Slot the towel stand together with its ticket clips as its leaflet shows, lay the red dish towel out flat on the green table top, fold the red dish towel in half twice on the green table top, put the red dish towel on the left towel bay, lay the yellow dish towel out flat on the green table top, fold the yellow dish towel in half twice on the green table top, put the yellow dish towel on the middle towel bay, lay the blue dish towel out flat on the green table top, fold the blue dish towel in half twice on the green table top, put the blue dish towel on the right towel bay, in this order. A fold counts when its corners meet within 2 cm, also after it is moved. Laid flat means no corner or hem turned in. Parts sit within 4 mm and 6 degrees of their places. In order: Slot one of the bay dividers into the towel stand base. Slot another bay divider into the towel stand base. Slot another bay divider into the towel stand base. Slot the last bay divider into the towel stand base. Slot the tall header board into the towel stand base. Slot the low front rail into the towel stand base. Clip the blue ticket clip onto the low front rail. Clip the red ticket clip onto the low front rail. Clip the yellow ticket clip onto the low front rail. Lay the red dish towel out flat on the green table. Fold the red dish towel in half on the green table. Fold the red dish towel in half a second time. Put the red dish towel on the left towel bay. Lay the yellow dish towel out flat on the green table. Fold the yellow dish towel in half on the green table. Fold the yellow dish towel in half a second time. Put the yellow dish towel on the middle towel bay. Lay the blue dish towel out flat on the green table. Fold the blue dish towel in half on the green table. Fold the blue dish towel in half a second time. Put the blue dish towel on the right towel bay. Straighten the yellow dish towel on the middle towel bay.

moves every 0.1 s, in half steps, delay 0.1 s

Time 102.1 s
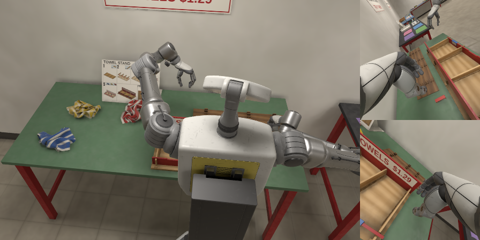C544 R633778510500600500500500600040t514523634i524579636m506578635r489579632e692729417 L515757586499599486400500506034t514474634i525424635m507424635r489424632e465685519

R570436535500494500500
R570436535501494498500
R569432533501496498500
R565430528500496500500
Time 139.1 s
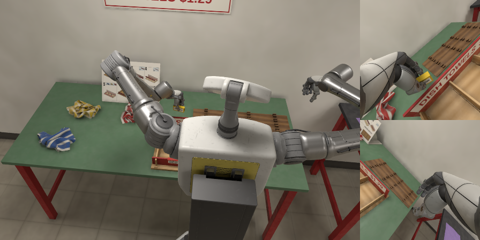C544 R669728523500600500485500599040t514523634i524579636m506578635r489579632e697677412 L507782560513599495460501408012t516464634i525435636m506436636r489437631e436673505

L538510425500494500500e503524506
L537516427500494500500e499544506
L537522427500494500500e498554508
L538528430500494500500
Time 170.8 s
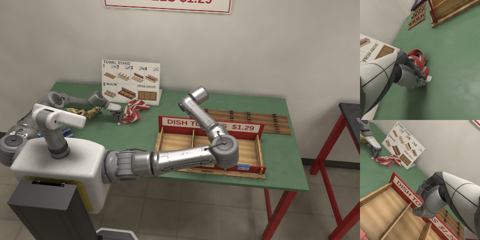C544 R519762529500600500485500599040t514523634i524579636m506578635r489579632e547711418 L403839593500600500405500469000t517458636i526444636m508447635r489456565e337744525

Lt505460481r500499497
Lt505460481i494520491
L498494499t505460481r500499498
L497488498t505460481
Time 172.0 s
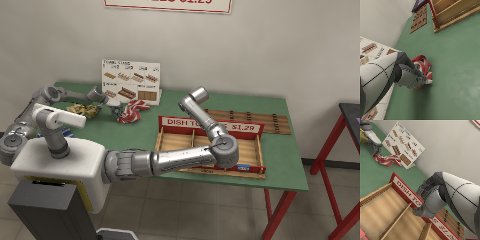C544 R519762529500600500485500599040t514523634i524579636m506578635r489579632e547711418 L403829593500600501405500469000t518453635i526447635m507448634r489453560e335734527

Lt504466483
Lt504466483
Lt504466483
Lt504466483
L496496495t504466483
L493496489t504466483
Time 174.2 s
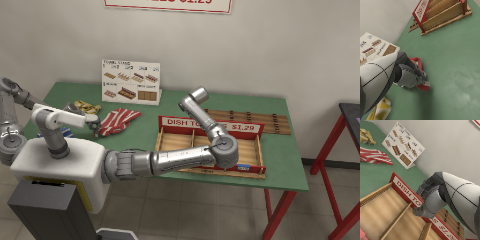C544 R519762529500600500485500599040t514523634i524579636m506578635r489579632e547711418 L375823550500600500411500454000t518452635i527446636m506450633r489453560e293715516

L451494444498492499500t504468484
L453494445498492499500t504468484
L455494449499492502500t504468484
L458496453499492502500t504468484
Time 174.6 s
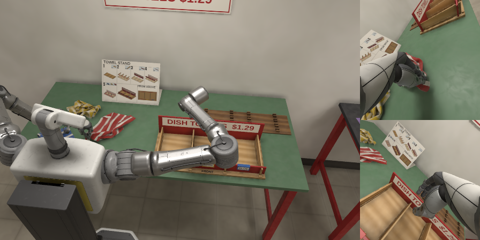C544 R519762529500600500485500599040t514523634i524579636m506578635r489579632e547711418 L365822538501600500414501449000t518451634i527446636m506450633r489453560e281715509

L464496459500494500500t504468484
L474498469500496500500t504468484
L485498482t504468484e494494494
L493498492t504468484
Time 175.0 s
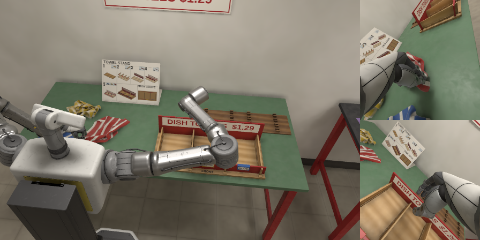C544 R519762529500600500485500599040t514523634i524579636m506578635r489579632e547711419 L359821530500600501416501445000t518451634i527446636m506450633r489453560e273714502

Lt504468484
Lt504468484
Lt504468484
L498500499500498500500t504468484
L498498499t504468484
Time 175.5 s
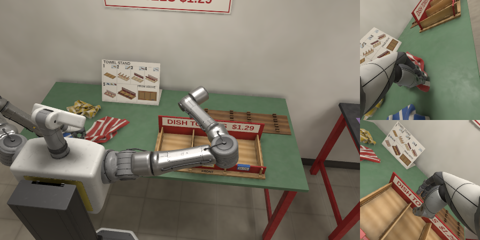C544 R519762529500600500485500599040t514523634i524579636m506578635r489579632e547711419 L359821530500600500416500445000t518451634i527446636m506450633r489453560e273713502

R490498497500498500500 L500492500t504468484
R480500495500494500500 L501484503t504468484
R462500494500490500500 L501470505t504468484
R443500495500486500500 L505456507t504468484
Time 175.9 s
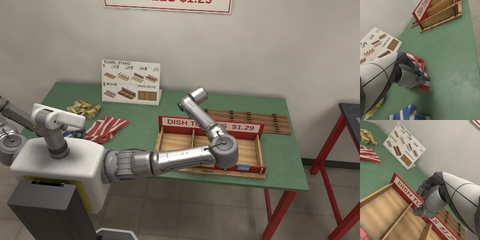C544 R518763529500600500483500599040t514523634i524579636m506578635r489579632e547712419 L359820531500600500417500445000t518451634i527446636m506450633r489453560e273712502

R430502494500482500500 L507444511t504468484
R423504493500478500500 L508440514t504468484
R422504492500478500500 L508436514t504468484
R420504491500478500500 L509436512t504468484
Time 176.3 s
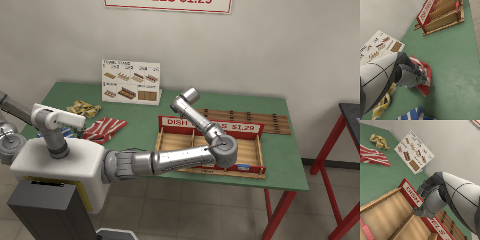C544 R504763528500600500470500596040t514523634i524579636m506578635r489579632e548716423 L361809533500600500417500445000t518451634i527446636m506450633r489453560e275702501

R421504494500478500500 L509436512t504468484
R423506493500478500500 L510434515499498502500t504468484
R428512493500480500500 L512432516t504468484
R435516493502480501500 L513428517500500500500t504468484
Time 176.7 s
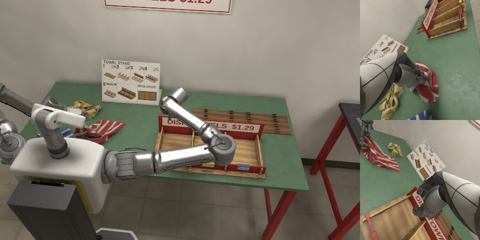C544 R487765527501600500455500589040t514523634i524579636m506578635r489579632e548724431 L363795537500600500417500444000t518451634i527446636m506450633r489453560e279688499

R441522494501480503500 L515426518t504468484
R445524496499480502500 L514424520t504468484
R445526496500480500500 L516424521t504468484
R446526494500482500500 L516424521t504468484
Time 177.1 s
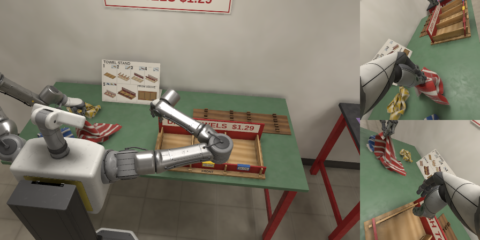C544 R474770526500600500442500582040t514523634i524579636m506578635r489579632e546731439 L366780541500600500417500444000t518451634i527446636m506450633r489453560e285673495

R447526495500482500500 L515426518t504468484
R447526495500482500500 L514424520t504468484
R455522495502484501500 L513434517t504468484e552440474
R464516495502486501500 L511444513t504468484e541454480
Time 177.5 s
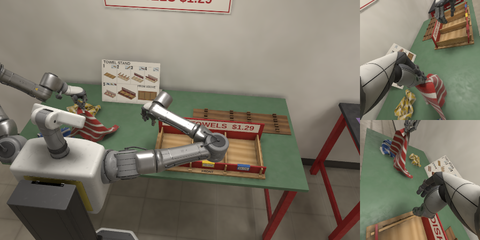C544 R463776525501600500432501573040t514523634i524579636m506578635r489579632e543739447 L369764546501600500417500444000t518451634i527446636m506449633r489453560e293660489

R468514496500488500500 L508454509t504468484e510484490
R474510497500492500500 L506466506t504468484
R480508498500494500500 L501478503t504468484
Lt504468484
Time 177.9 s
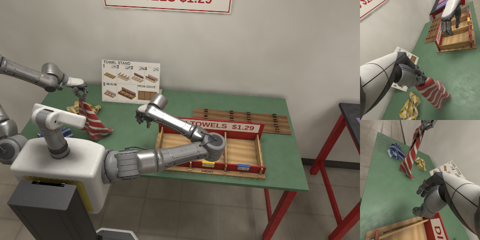C544 R456779524500600500426500567040t514523634i524579636m506578635r489579632e541743451 L372754549500600500417500444000t518451634i527446636m506449633r489453560e296655485

R497500498 Lt504468484
Lt504468484
R499498497 L501498498t504468484
Lt504468484
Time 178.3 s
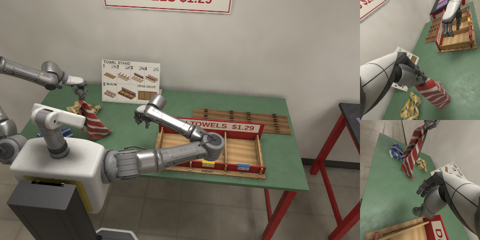C544 R455780524500600500425500566040t514523634i524579636m506578635r489579632e541744452 L372753549500600500417500444000t518451634i527446636m506449633r489453560e295655485

Lt504468484
Lt504468484
Lt504468484
R501498498 L500498496t504468484
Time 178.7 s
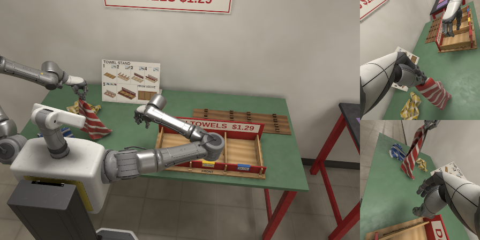C544 R455780524500600500425500566040t514523634i524579636m506578635r489579632e541744452 L372753549500600500417500444000t518451634i527446636m506449633r489453560e295655485

Lt504468484
L500500496t504468484
Lt504468484
Lt504468484
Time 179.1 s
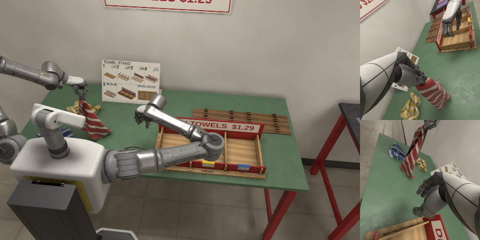C544 R455780524500600500425500566040t514523634i524579636m506578635r489579632e541744452 L372752549500600500417500444000t518451634i527446636m506449633r489453560e295655485

Lt504468484
Lt504468484
Lt504468484
Lt504468484
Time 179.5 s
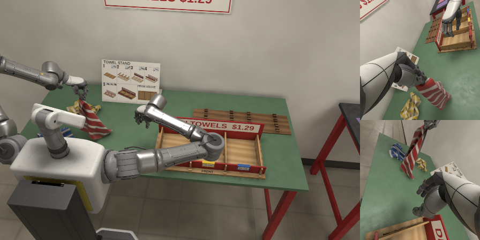C544 R455780524500600500425500566040t514523634i524579636m506578635r489579632e541744452 L372753549500600500417500444000t518451634i527446636m506449633r489453560e295655485

Lt504468484
Lt504468484
Lt504468484
Lt504468484
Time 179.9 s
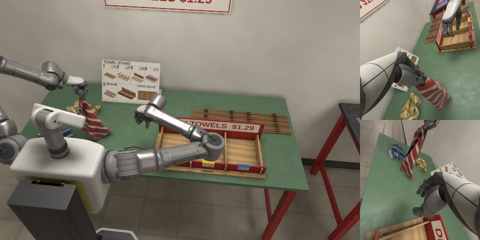C544 R455780524500600500425500566040t514523634i524579636m506578635r489579632e541744452 L372753549500600500417500444000t518451634i527446636m506449633r489453560e295655485

Lt504468484
Lt504468484
Lt504468484
Lt504468484
Lt504468484
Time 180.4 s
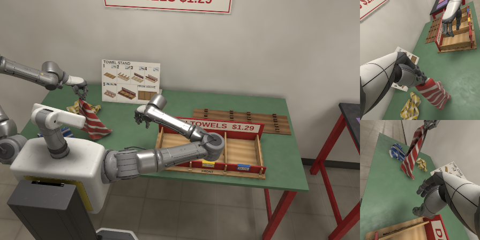C544 R455780524500600500425500566040t514523634i524579636m506578635r489579632e541744452 L372753549500600500417500444000t518451634i527446636m506449633r489453560e295655485

Lt504468484
Lt504468484
Lt504468484
L501496498500502500500t504468484
L503492499500506500500t504468484
L503486502500512500500t504468484
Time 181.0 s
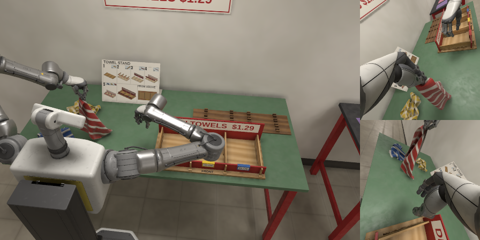C544 R455780524500600500425500566040t514523634i524579636m506578635r489579632e541744452 L372752549500600500417500445000t518451634i527446636m506449633r489453560e295656485

L505480503500518500500t504468484
L507474504500522500500t504468484
L509472505500524500500t504468484
L510470506501526498500t504468484
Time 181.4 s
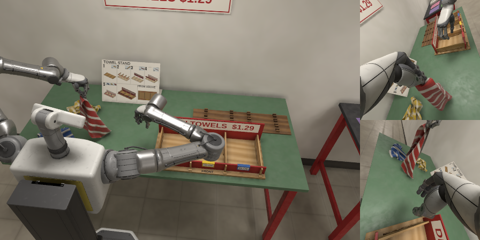C544 R455780525500600500425500566040t514523634i524579636m506578635r489579632e541744452 L374749550499600500411499455000t518451634i527446636m506449633r489453560e288663489

L512470507501526498500t504468484
L510470506500526500500t504468484
L511470504498526499500t504468484
L511472504498524499500t504468484
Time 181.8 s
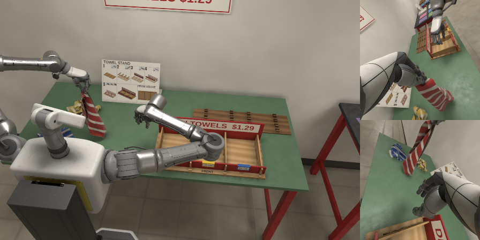C544 R455780524500600500425500566040t514523634i524579636m506578635r489579632e541744452 L376742552500600500404500473000t518451634i527446636m506449633r489453560e286670493

L510472506500524500500t504468484e518514524
L510470506500526500500t504468484e521510524
L510470506500526500500t504468484
L510472506500524500500t504468484
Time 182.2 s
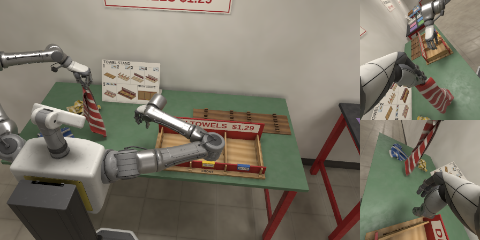C544 R455780524500600500425500566040t514523634i524579636m506578635r489579632e541744452 L379736554500600500400500492000t518451634i527446636m506449633r489453560e288673497

L508472507500524500500t504469484
L508472507500526500500t504469484
L510472506500526500500t504469484
L511472504500522500500t504469484
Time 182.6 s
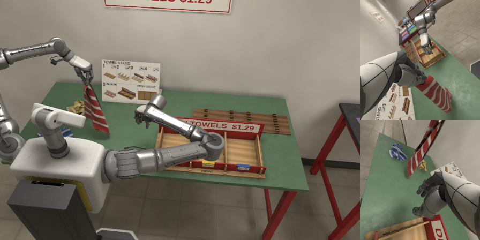C544 R455780524500600500425500566040t514523634i524579636m506578635r489579632e541744452 L381730556500600500401500511000t518450634i527445636m506449633r489453560e293676502

L509474505500520500500t504469484
L505482503500516500500t504469484e529502514
L502488501500510500500t504469484
Lt504469484
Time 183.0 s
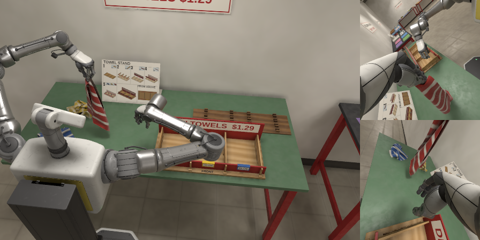C544 R455780524500600500425500566040t514523634i524579636m506578635r489579632e541744452 L383726557500600500403500525000t518450634i527445636m506449633r489453560e298677506

Lt504469484
Lt504469484
Lt504469484
Lt504469484
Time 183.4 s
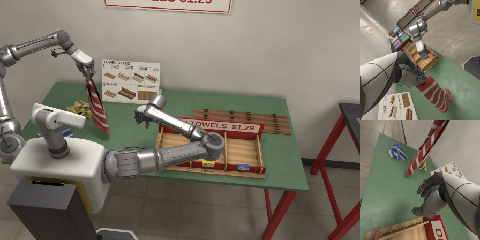C544 R455780524500600500425500566040t514523634i524579636m506578635r489579632e541744452 L383725557500600500404500527000t518450634i527445636m506449633r489453560e299677506

Lt504469484
Lt504469484
Lt504469484
Lt504469484
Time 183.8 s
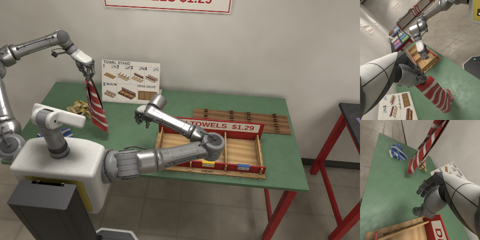C544 R455780524500600500425500566040t514523634i524579636m506578635r489579632e541744452 L383725558500600500404500527000t518450634i527445636m506449633r489453560e299677506

Lt504469484
Lt504469484
Lt504469484
Lt504469484
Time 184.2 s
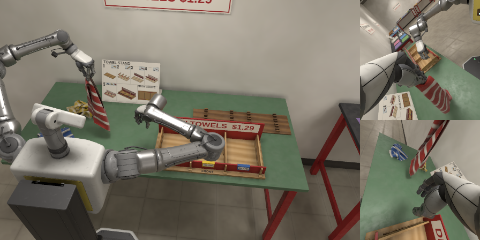C544 R455780524500600500425500566040t514523634i524579636m506578635r489579632e541744452 L383725558500600500404500527000t518450634i527445636m506449633r489453560e299677506

Lt504469484
Lt504469484
Lt504469484
Lt504469484
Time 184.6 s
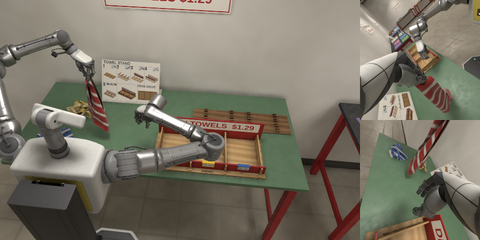C544 R455780524500600500425500566040t514523634i524579636m506578635r489579632e541744452 L383725558500600500404500527000t518450634i527445636m506449633r489453560e299677506

Lt504469484
Lt504469484
Lt504469484
Lt504469484
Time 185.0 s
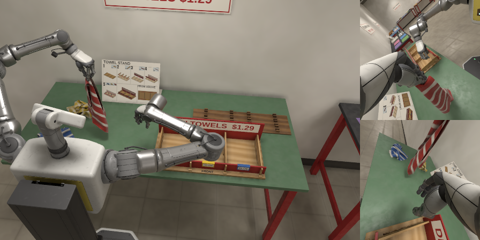C544 R455780524500600500425500566040t514523634i524579636m506578635r489579632e541744452 L383725558500600500404500527000t518450634i527445636m506449633r489453560e299677506

Lt504469484
Lt504469484
Lt504469484
Lt504469484
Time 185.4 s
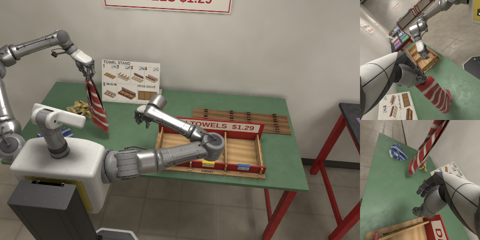C544 R455780524500600500425500566040t514523634i524579636m506578635r489579632e541744452 L383725558500600500404500527000t518450634i527445636m506449633r489453560e299677506

Lt504469484
Lt504469484
Lt504469484
Lt504469484
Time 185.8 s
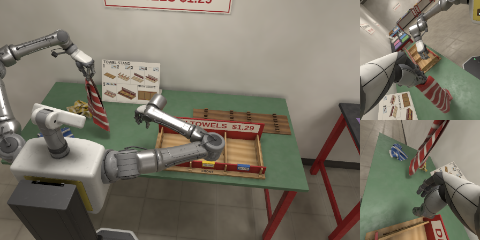C544 R455780524500600500425500566040t514523634i524579636m506578635r489579632e541744452 L383725558500600500404500527000t518450634i527445636m506449633r489453560e299677506

Lt504469484
Lt504469484
Rt500499500i500502500 Lt504469484
Rt499493501i501510502m500506501r499494497 Lt504469484
Rt497481502i501520502m500517502r499476484 Lt504469484
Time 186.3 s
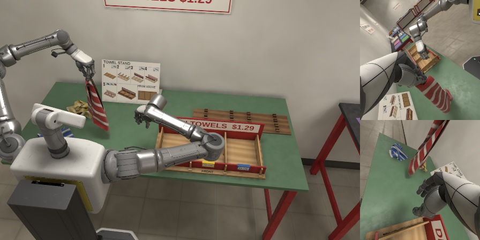C544 R455780524500600500425500566040t514523634i524579636m506578635r489579632e541744452 L383725558500600500404500527000t518450634i527445636m506449633r489453560e299677506

Rt496474500i501528500m500527501r500465462 Lt504469484
Rt496476498m500528499r501471452 Lt504469484
Rt498485497i500513497r501489459 Lt504469484
Rt499492498i500506499r501499480 Lt504469484
